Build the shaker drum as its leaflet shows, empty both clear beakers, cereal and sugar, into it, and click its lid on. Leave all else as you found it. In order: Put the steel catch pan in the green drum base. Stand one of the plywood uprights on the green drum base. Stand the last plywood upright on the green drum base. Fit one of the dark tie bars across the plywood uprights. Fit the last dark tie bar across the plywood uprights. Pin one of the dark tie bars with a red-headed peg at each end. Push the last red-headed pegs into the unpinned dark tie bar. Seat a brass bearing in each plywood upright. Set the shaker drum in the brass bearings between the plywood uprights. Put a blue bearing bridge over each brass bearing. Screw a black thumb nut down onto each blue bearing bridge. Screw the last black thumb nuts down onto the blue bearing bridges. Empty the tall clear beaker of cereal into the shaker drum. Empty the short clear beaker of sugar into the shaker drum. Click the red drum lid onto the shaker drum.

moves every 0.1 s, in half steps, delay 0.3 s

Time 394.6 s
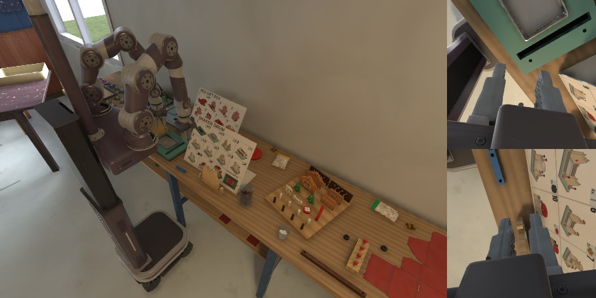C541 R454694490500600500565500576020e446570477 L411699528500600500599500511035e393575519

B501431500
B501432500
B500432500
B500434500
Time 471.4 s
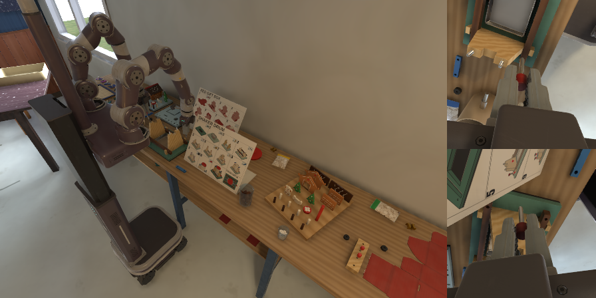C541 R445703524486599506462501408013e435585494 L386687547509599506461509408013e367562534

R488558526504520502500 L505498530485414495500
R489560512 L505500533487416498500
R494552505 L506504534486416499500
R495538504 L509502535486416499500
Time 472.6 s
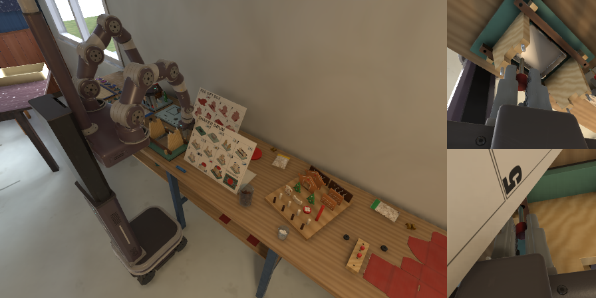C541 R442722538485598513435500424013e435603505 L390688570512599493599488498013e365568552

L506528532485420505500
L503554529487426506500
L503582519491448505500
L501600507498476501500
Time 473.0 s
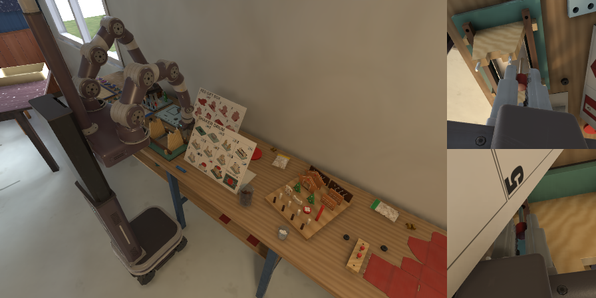C541 R442722538485598513435500424013e435603505 L391690578513599489585494552013e365571556

L500600500502494499500
L499592496
L502570493
L502546493
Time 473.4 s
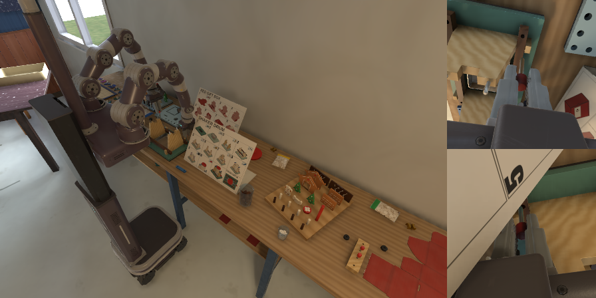C541 R442722539485598513435500424013e435603505 L392711581514598487565501576013e370590568

L500520494
hold
L499500496
hold
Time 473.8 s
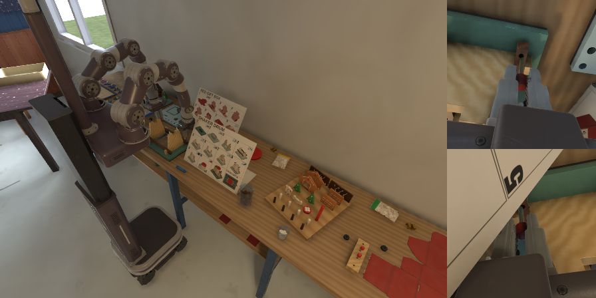C541 R442722538485598513435500424013e435603505 L393723581515598488565500576013e373599571

hold
R497500500 L500498497
R494500500 L503500495
R493502501 L503502492
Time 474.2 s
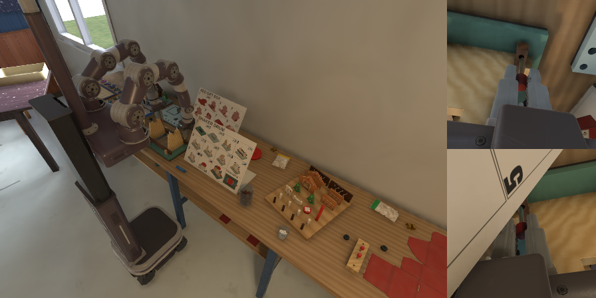C541 R442722538485598513435500424013e435603505 L393723581515598488565500576013e373600571

R494502502498500501500 L502502493
R494502502 L503502495
R493502501 L505502493
R496504501 L503504495
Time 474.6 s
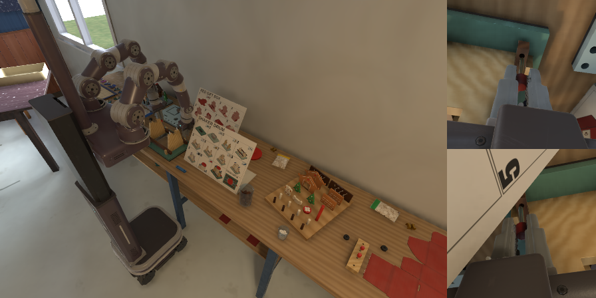C541 R440723539485598512435500424013e435604506 L393723580514598488565500576013e373600570

R497506500 L500506497
R499508498 L497508497
R499510496 L497510497
R500510497 L499510498
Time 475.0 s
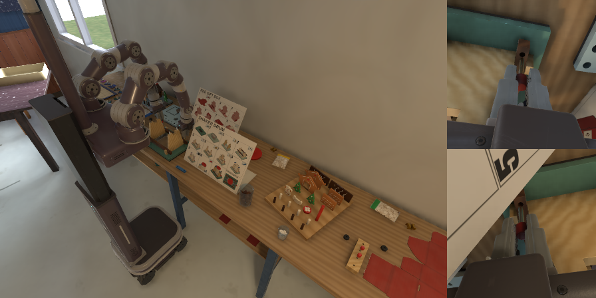C541 R440724540485598512435499424013e435605507 L394725579514598488566500576013e374601570

R499510498 L500510497
R499510498 L500510497
R500510497 L500510497
R500512497 L500512497
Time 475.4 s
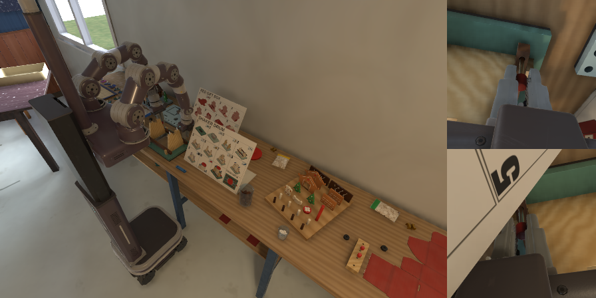C541 R440726540485598512435499424013e435607507 L394727579514598488565500576013e375604571

R500514497 L500514497
R500514497 L500514497
R500512497 L500512497
R500512497 L500512497
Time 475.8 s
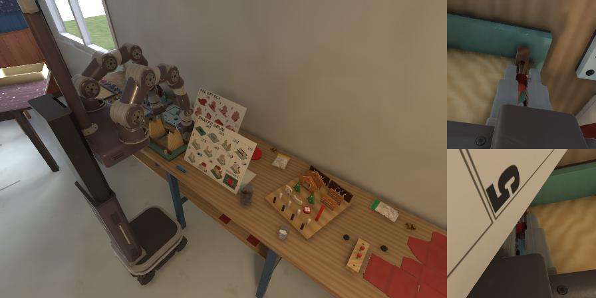C541 R440729540485598512435499424013e435609508 L394729579514598488565500576013e375606571

R500512497 L500512497
R500514497 L500512497
R500514497 L500514497
R500512497 L500514497
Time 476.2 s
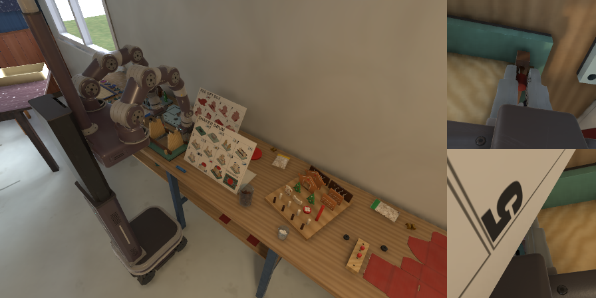C541 R440731540485598512435499424013e435612508 L394732579514598488565500576013e375608571

R500512497 L500512497
R500514497 L500512497
R500514497 L500512497
R500512497 L500512497
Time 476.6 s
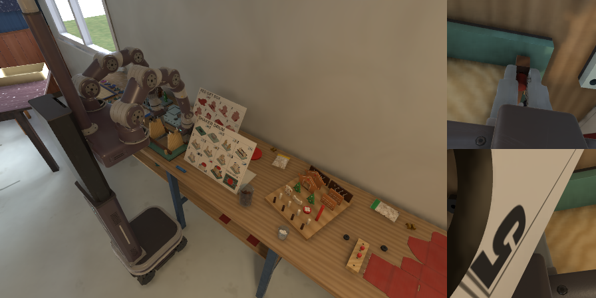C541 R440733540485598512435499424013e436613508 L394734579515598488565500576013e375610572

R500498497 L500498497
hold
hold
hold
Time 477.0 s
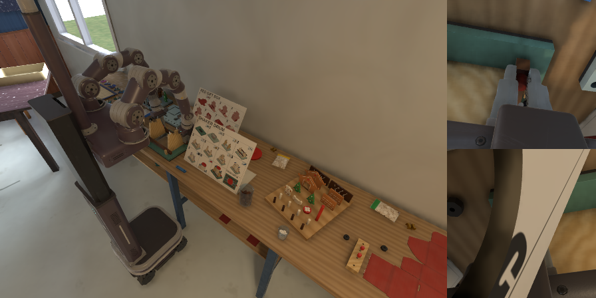C541 R440734540485598512435499424013e436615509 L394735579515598488565499576013e375611572

hold
hold
R499502498 L500502497
R499506498 L500506497
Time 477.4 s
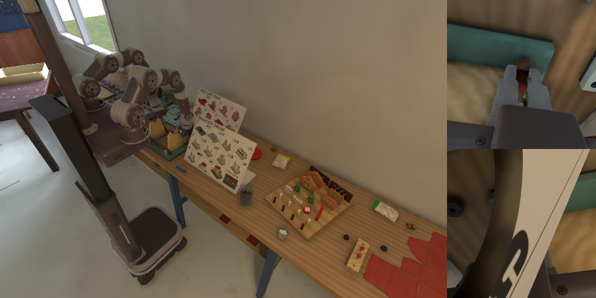C541 R440734540485598512435499424013e436615509 L394735579514598488565500576013e375611572

hold
hold
R499512498 L500512497
R499518498 L499516496
L499518496
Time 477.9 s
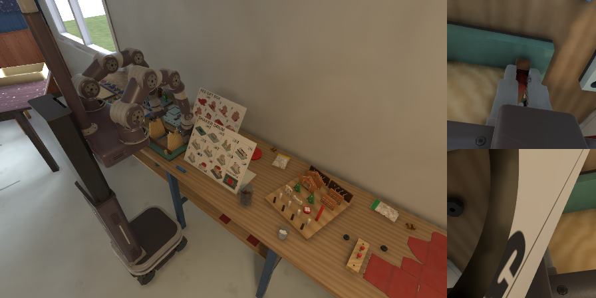C541 R440734540485598512435500424013e436615509 L394735579515598488565499576013e375611572

hold
hold
R499510498498500501512 L500510497497500503512
R499506498 L500504497
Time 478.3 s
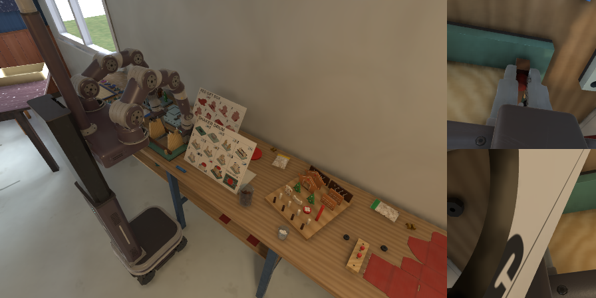C541 R440735540485598513435500424013e436615509 L394735579515598489565499576013e375612572

R499504498 L499504496
hold
L496494495
hold
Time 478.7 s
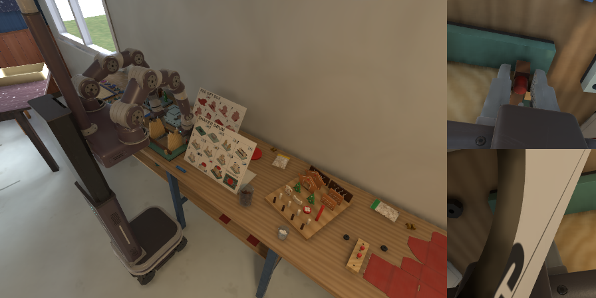C541 R440736540485598512435499424025e436616509 L394736579514598487565501576025e376612572

hold
hold
hold
hold
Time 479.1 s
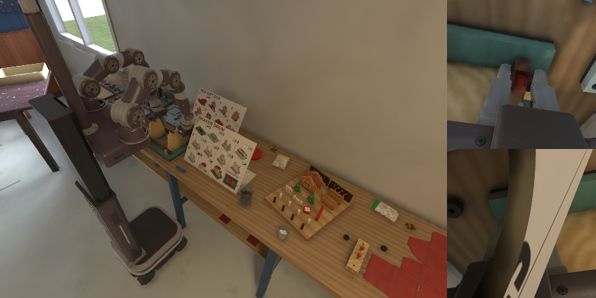C541 R440735540485598512435499424025e436615509 L394735579514598487565500576025e376612572

hold
R499498496
hold
R500500497
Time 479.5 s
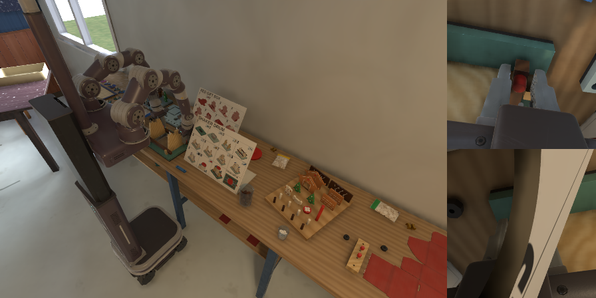C541 R440735540485598512435499424025e436615509 L394736579514598487565501576025e376612572

hold
hold
R502480496 L496478501
R506456492 L491452502
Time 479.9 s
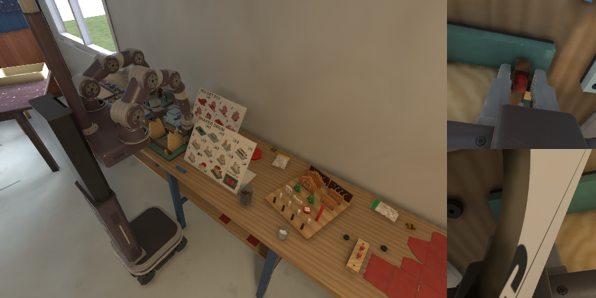C541 R440735540485598512435499424025e436615509 L394735579514598487565500576025e376612572

R509430489 L487424500502512499500
R512414487 L483408496499528498500
R514404485 L481406487497550500500
R512402480 L480412480498570501500
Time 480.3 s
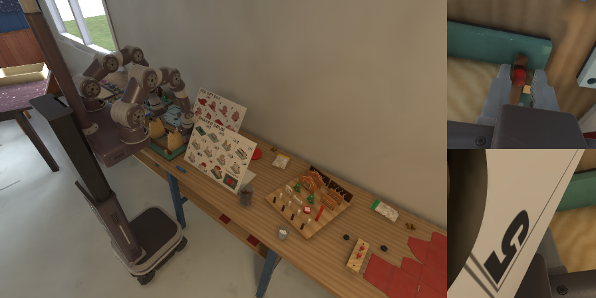C541 R441729539485598512435499424025e436607507 L393729580514598488566500575025e373603571

R508408464 L480416477498578501500
R503420445 L479418476498580501500
R496452425 L480424477498574501500
R491488410 L482434482498566501500
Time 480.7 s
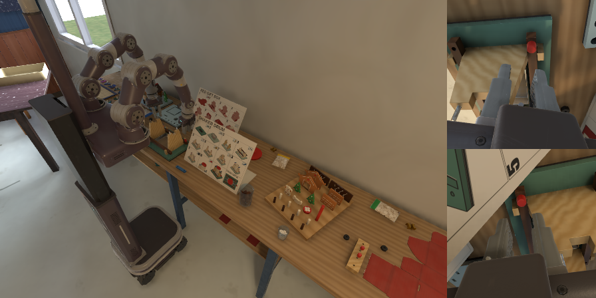C541 R443709535485598513435500424025e435589499 L389709578508598483591500542025e370586566

R494522419 L487450488498550501500
R496544440 L492468491498530501500
R499542462 L496486495498516501500
R499528480 L499496498
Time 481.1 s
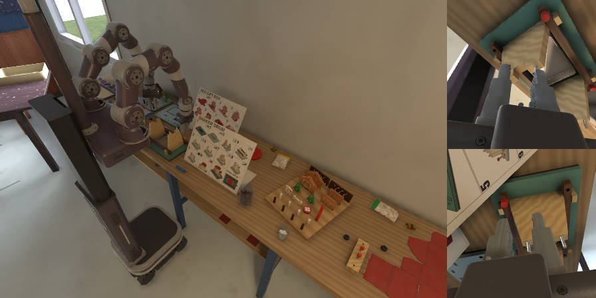C541 R443701519485598513435500424025e435583489 L385693574498598481600500492025e367575558

R495514488
R498504494
hold
hold
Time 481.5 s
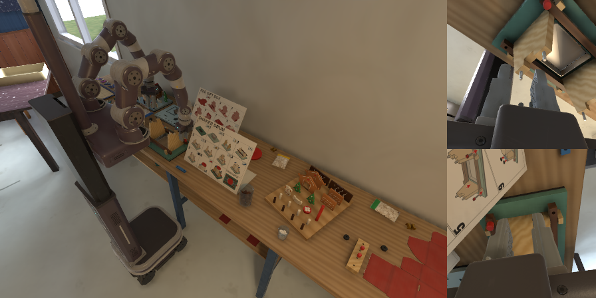C541 R442709512484598512435499424025e437588487 L385691573496598481598501481025e367574557

hold
B500498500
B500493500
B500488500
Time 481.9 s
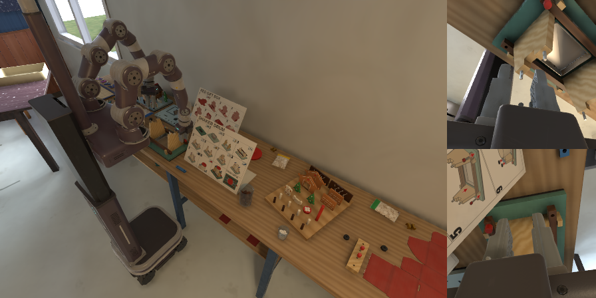C541 R442709511485598512435499424025e437588487 L384691573496598481598501481025e367574557

B500483500
B500478500
B500473500
B500469500
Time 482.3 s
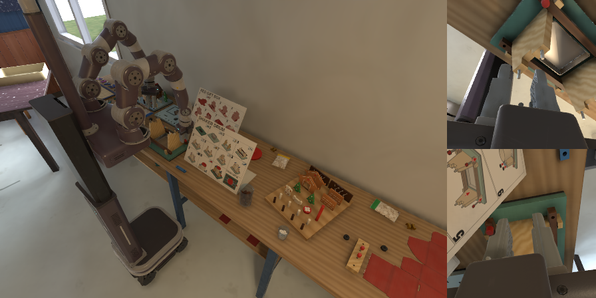C541 R445709510485598512435499424025e440588484 L387691571496598480598500481025e370574554

B501465500
B501461500
B500457500
B500453500
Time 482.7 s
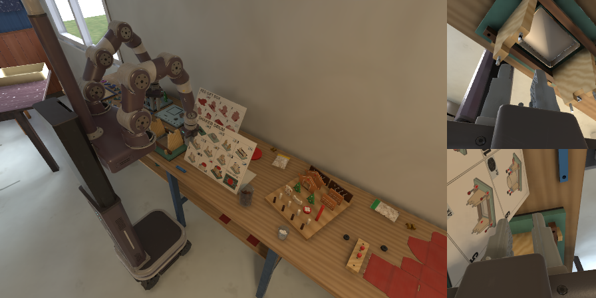C541 R454709501485598512435499424025e450588476 L396691563496598481598500481025e381574546

R499498496 B500449500
B500446500
B500443500
B501440500
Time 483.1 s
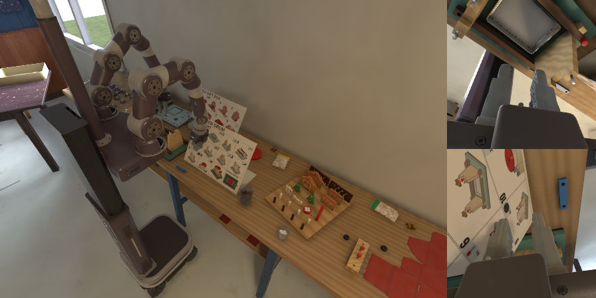C541 R469709489485598512435499424025e466588463 L411691550496598480598500481025e396574532

B501436500
B501434500
B500432500
B500430500
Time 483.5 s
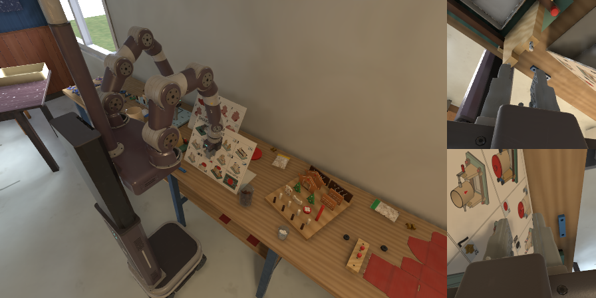C541 R486709474485598512435499424025e481588450 L428691536496598481598501481025e411574520

B500429500
B501427500
B501426500
B500426500
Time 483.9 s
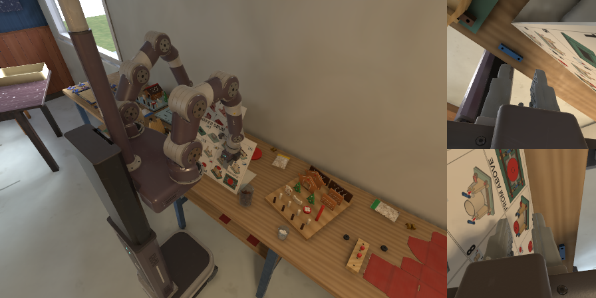C541 R512709452485598512435499424025e509588426 L454691514496598481598501481025e440574496

B500427500
B501427500
B501426501
B500427501
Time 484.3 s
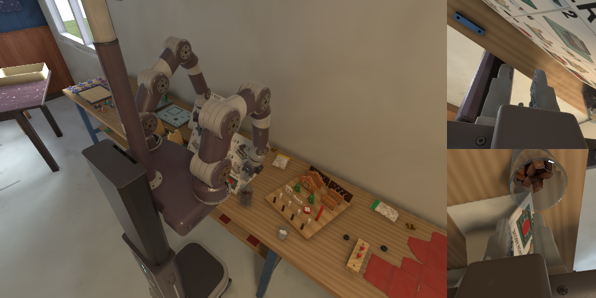C541 R537710432485598512435499424025e534588405 L479691493496598481598501481025e465574475

B500427500
B501430500
B501432500
B500434500
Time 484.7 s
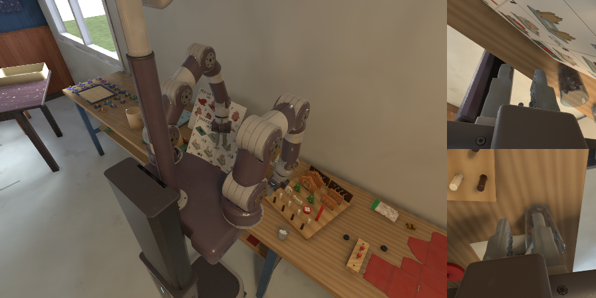C541 R559709413485598512435499424025e553588389 L501691475496598481598501482025e483574459

B500435500
B500437500
B500442500
B500445500
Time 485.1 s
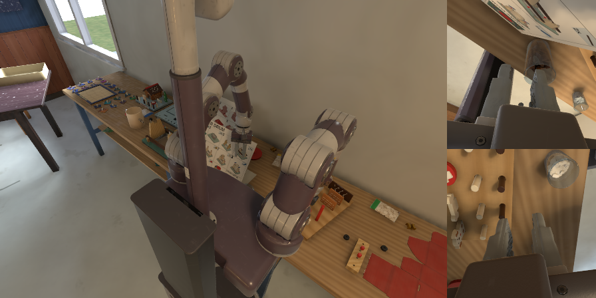C541 R585709392485598512435499424025e582588365 L527691453496598481598501481025e512574435

B501448500
B501452500
B500454500
B500459500
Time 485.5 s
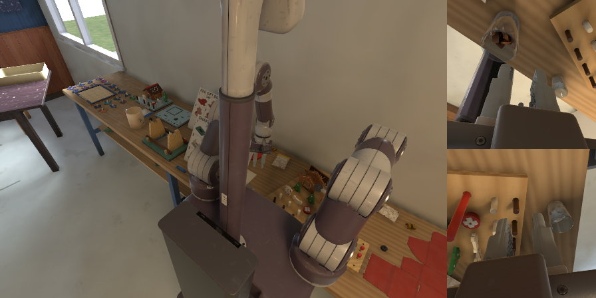C541 R605709375484598512435499424025e601588349 L547691436496598481598501482025e531574419

B500462500
B500467500
B500472500
B501477500
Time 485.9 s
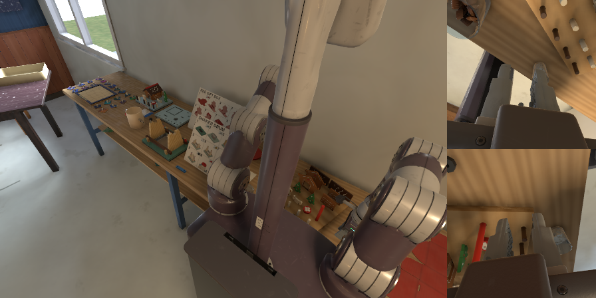C541 R618710364485598512435499424025e612588340 L560691425496598481598501482025e542574409

B501481500
B500486500
B500491500
hold
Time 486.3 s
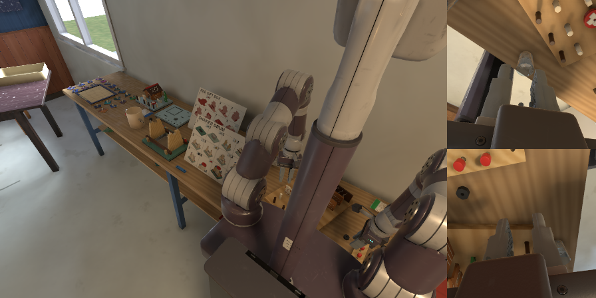C541 R629709355485598512435499424025e623588330 L571691416496598481598501482025e553574400

hold
hold
hold
hold
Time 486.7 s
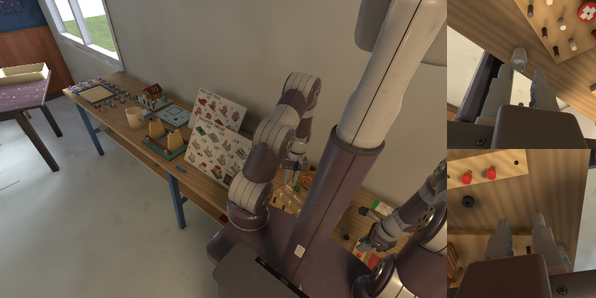C541 R631709352484598512435499424025e625588329 L573691414496598481598501482025e555574398

hold
R514498486 L515504484500502500500
R529498473 L533512471500504500503
R549500456 L555522456500506500500
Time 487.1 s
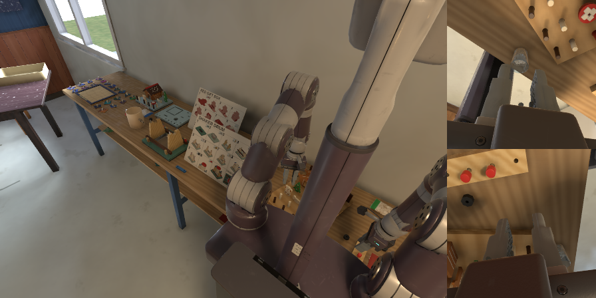C541 R631709353485598512435499424025e625588329 L573691414496598481598501482025e555574399

R564500443 L571526445502508499500
R570500437 L576530438502508499500
R573500435 L579530435500508500500
R573498435 L577530437499508498500
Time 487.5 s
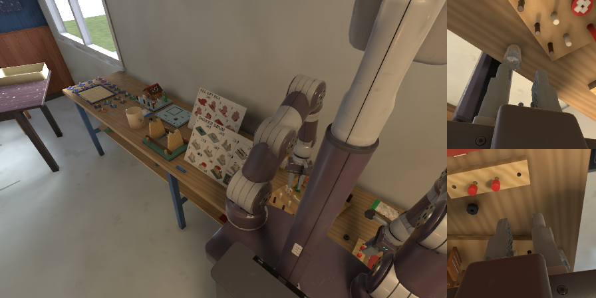C541 R639709346484598512435499424025e632588323 L582695407495598481598501478028e564577394

R572498436 L577530439500508497503
R570500438 L577530439500508497500
R570500438 L577532437499510498500
R564498443 L579532438499508498500
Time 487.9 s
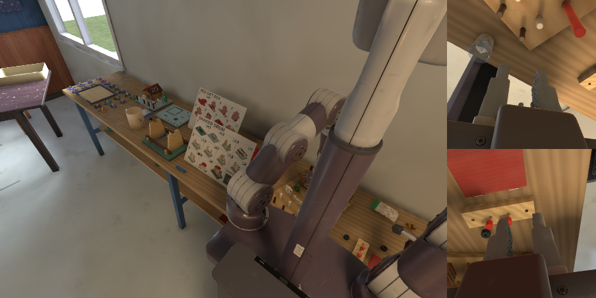C541 R655709332484598512435499424025e642589313 L599701394493598482596501472028e577585386

R555498450 L579532438500508497503
R538498465 L577530439499508496500
R523498478 L577530439499508496500
R509498489 L577530439500508497500
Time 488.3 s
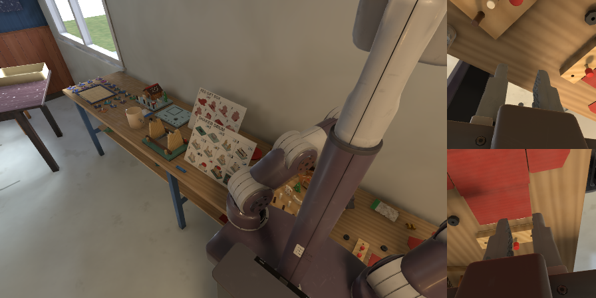C541 R670710320484598512435499424025e649592304 L617709380492598482594502466034e588595376

L576532441499510498500
L565536447499508498500
L549540456500506497503
L525538474
